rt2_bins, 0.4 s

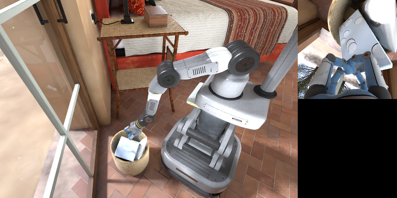R 281 -390 357, 29 -47 -83, 86 51 1, 0, tips 0 3 91, 5 0 103, 0 8 104, -3 0 102. Camera 660 28 1171, -60 -42 -68, -57 82 0

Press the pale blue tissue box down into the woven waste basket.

0 128 125 122 128 128 128 238 128 129 127 127 128 128 128 131 132 128 128 129
